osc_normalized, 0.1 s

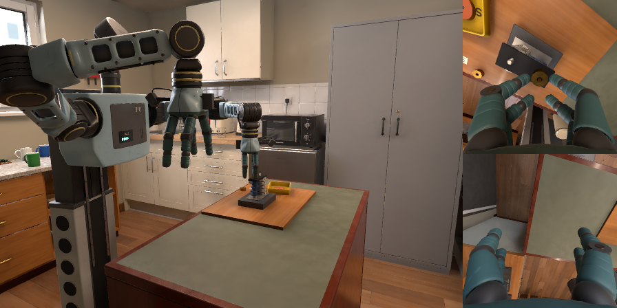R 481 -338 1144, 0 0 -100, 0 100 0, 112, tips 19 -66 131, 19 66 131, -19 66 131, -19 -66 131. L 502 139 990, 0 0 -100, 27 -96 0, 27, tips 19 22 130, 19 -22 131, -19 -17 129, -19 17 129. Base. Camera 730 -905 1253, -27 95 -18, 96 27 -1

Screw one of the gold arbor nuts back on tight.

[0.000, 0.000, 0.000, 0.000, 0.000, 0.000, -1.00, 0.000, 0.000, 0.000, 0.000, 0.000, 0.000, 0.000, 0.000, 0.000, 0.000, 0.000, 0.000, 0.018, -0.018, -0.004, 0.000, 0.002, 0.333, 0.48, 0.000, 0.000, 0.000, 0.000, 0.000, 0.000, 0.000, 0.000, 0.000, 0.000, 0.012, 0.003, 0.000, 0.000, 0.000]
